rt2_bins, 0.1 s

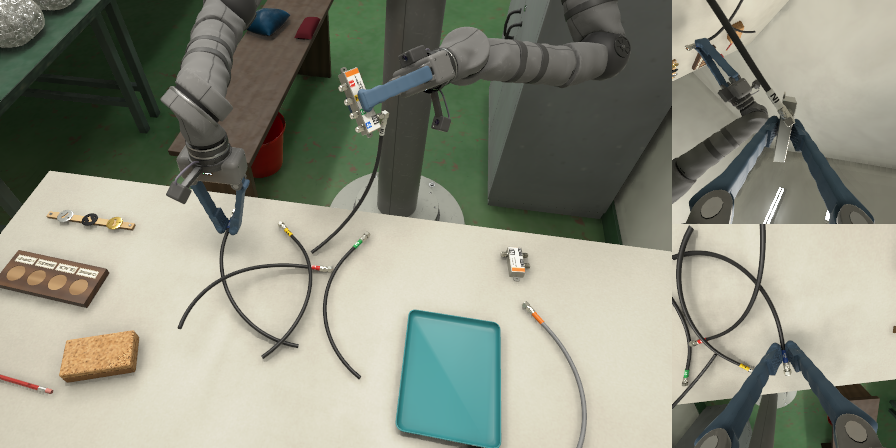R 723 -289 71, 9 0 -100, -3 -100 0, 6. L 618 -61 280, 76 -64 13, 41 62 67, 16. Camera 1228 13 753, -61 -13 -78, -16 99 -4

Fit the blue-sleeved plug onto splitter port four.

0 128 131 145 127 127 119 249 128 128 128 128 128 128 255
